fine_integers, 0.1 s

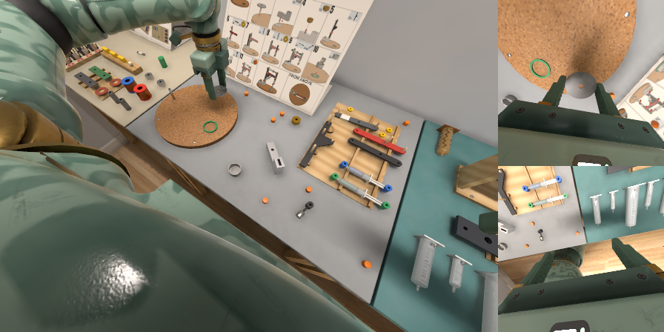R 347 -222 256, 0 0 -100, 0 -100 0, 110. L 496 372 79, -4 -5 -100, 98 18 -4, 55. Base. Head 34 63. Camera 180 36 435, 37 26 -89, 57 -82 0
34683,-22185,25562,-31411,-2,49,11000,49641,37208,7924,20100,24067,-958,5483,0,0,0,6008,11001

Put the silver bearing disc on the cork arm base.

34687,-22207,25558,-31420,-2,44,11000,47710,43139,7756,21081,23223,-533,4940,-12,-1,0,5985,10990
